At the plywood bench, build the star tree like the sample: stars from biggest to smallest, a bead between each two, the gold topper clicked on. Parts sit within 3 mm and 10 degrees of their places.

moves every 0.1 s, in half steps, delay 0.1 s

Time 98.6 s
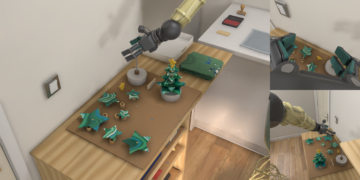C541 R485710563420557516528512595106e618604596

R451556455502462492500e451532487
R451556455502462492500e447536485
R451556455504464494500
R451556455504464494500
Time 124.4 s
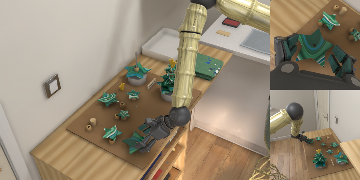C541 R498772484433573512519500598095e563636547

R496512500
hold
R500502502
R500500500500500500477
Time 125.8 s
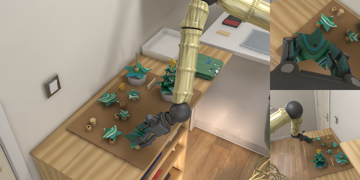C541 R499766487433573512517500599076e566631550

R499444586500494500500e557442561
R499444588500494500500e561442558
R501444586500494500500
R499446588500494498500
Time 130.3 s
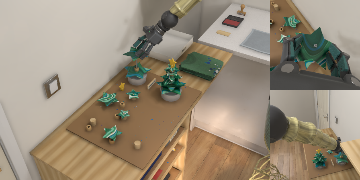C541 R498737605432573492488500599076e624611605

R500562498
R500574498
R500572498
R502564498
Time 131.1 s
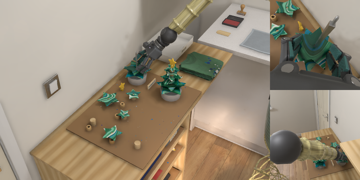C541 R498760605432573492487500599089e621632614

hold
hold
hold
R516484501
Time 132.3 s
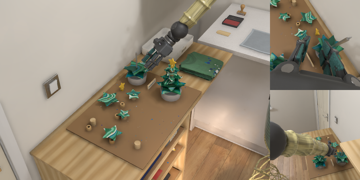C541 R509744586433572483475500597037e632618613

R462484402500476500500
R453490405500474500500
R445492407498474500500
R439496410498474500500e434512464
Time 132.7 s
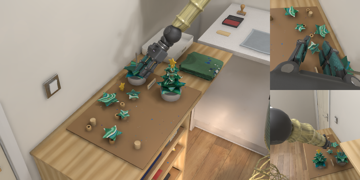C541 R500741564438572471457500590037e621615605

R437498414498474502500e434520464
R437500416500474502500e432522460
R435500416500474502500
R435502416498474500500
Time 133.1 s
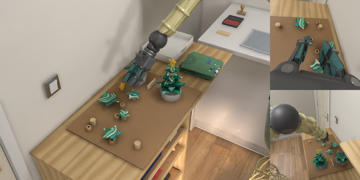C541 R486741546444572459440500580037e605618596

R433500418498474502500
R433506420500476502500
R428510424500476502500
R424518431498476502500
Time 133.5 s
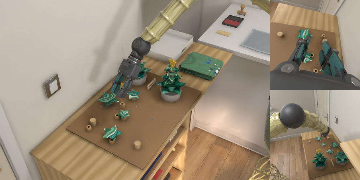C541 R471742528453572448426500567037e590624584

R421526439498476500500
R419538453500478502500e433582448
R416548467500482502500e437598450
R419558483500486502500
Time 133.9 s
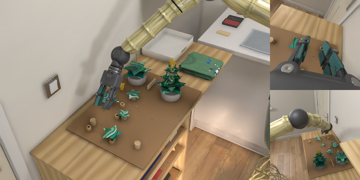C541 R453748516463571440415500553037e574638571

R422564493500488502500
R436564494500492502500
R454562491500496502500
R474550493
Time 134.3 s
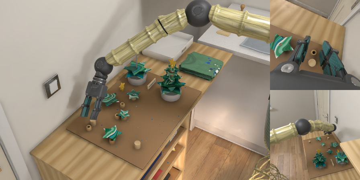C541 R438762514469571437411501545037e562661559

R490536495500500502500
R496518500
hold
hold
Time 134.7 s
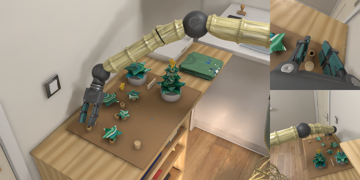C541 R435769513469570436410500544037e559672554

hold
hold
hold
R502514498
R502528498
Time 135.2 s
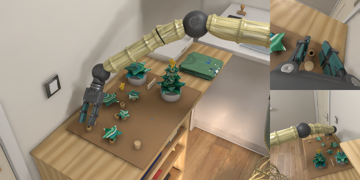C541 R435769513469570436410500544037e559672555

R500534496
R498530494
R498522494
R498514496
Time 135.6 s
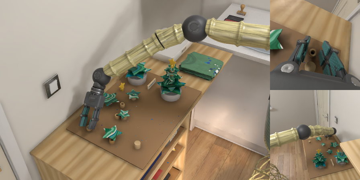C541 R435775512469570436410500544037e559677553

hold
hold
R500500500500500500482
hold
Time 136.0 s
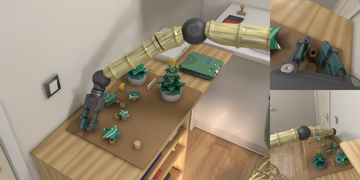C541 R435777512469570436410500544037e558679552

hold
hold
hold
R502500498500500500496
hold
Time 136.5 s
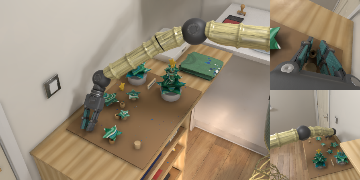C541 R435777512469570436410500544022e558679552

R500500500
hold
R500496500
R504476502
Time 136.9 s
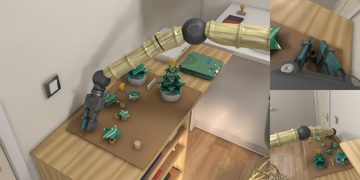C541 R435777512469570436410500544022e558679552

R510452505
R518428501
R527412492
R531406482
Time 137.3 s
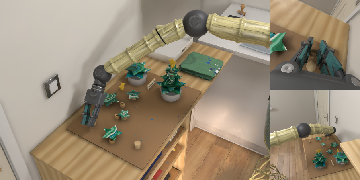C541 R437768512468570437410500545022e560669556

R533404480500500498500e523404521
R535404482
R539404490500502500500
R544408503500508500500
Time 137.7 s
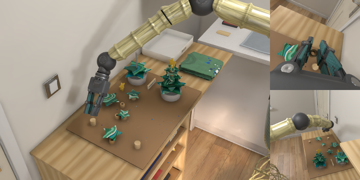C541 R444747508468571437411500545022e565646561

R551414517500512498500
R556426535498518498500
R561440554498524500500
R562458570500528500500
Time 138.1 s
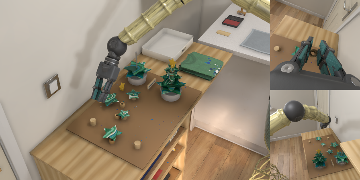C541 R455729511462571440416500554022e577625567

R561474580500530500500
R557488585500530498500
R555498587500532498500
R553500589500532498500
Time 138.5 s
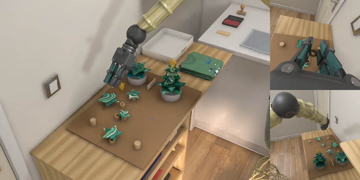C541 R469722528449570450430500571022e592611578

R555500587500532500500
R555500589502534500500
R553500589502534500500
R551500589500532498500
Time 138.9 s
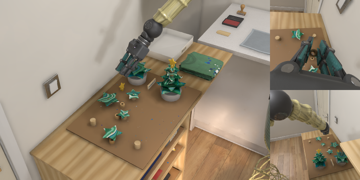C541 R481722547438570464450500587022e607605588

R549498591500532498500
R543500595500532500500
R536498598500532500500
R528500600502532500500
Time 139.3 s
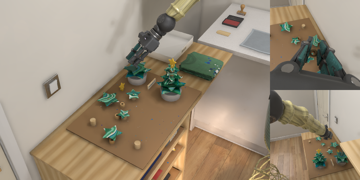C541 R492722568432570480473500596022e619601594

R516500601502530500500
R498500600502528498500
R488500595500524498500
R485508579500520500500
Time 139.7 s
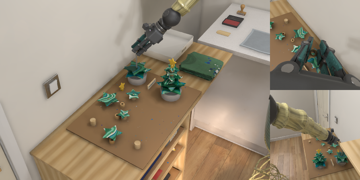C541 R496722590429571496495500600022e624600597

R486518561502516500500
R492524536
R497524512502504500500e493520510
R500516502e498514508
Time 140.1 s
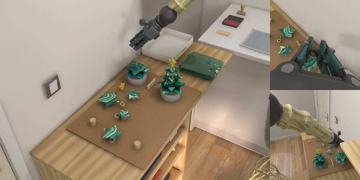C541 R494726604430571504506500600022e622603597

R500504498e498504502
Re500498500
hold
hold
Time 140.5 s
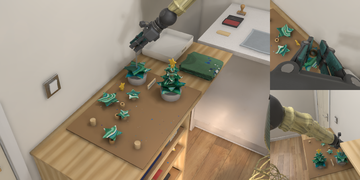C541 R494728604430571505507500600022e621604598

R496504502
R494510502
R496512500
R498514500
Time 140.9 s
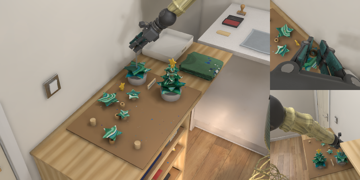C541 R493729605430571505507500600022e620605599

R500516500
R500522500
R500536500e497532520
R500552498e494546526
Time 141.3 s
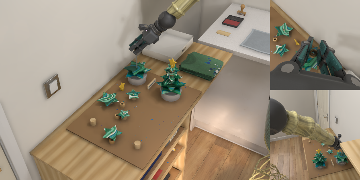C541 R493733605430571505507500600022e620609601

R500564498e494558532
R500568500e494564534
R500562500e496562532
R500554498e498554526
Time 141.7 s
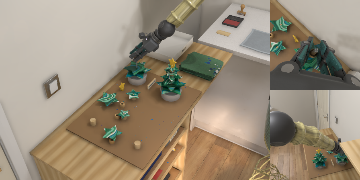C541 R493746605430571505507500600022e618620606

R500538498e499540518
R500524498500500502514e499524510
Re500510504
R500502498
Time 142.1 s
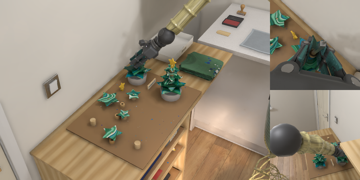C541 R493755605429571505507500600022e617629610

hold
hold
hold
R518484499
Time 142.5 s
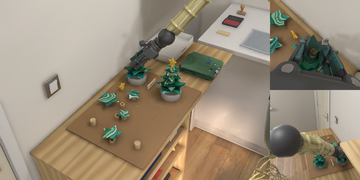C541 R493755605429570505507500600036e618630611

R536464498
R548438497
R548422495500500498540
R527408492500498498540
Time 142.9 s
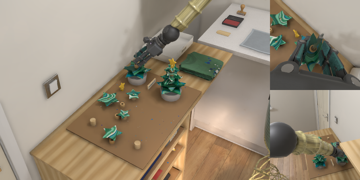C541 R499748605429570505507500600036e625623611

R501402488500494500540
R474408472500484500534
R455420455500476500500
R441444444500470500500
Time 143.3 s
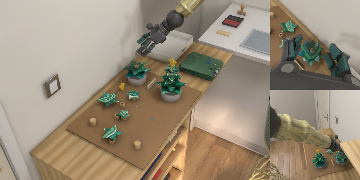C541 R501728601429570501501500600076e629605603

R436466436500466500500
R434484434500464502500
R434492434498464504500
R436504436498464502500
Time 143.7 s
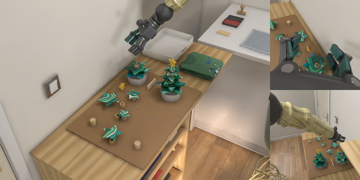C541 R487719588430570483477500597084e620603596

R436512434498464502500e446552499
R434524432498464504500e442566503
R436538436500464504500e436574498
R441554442498468502500e434584496
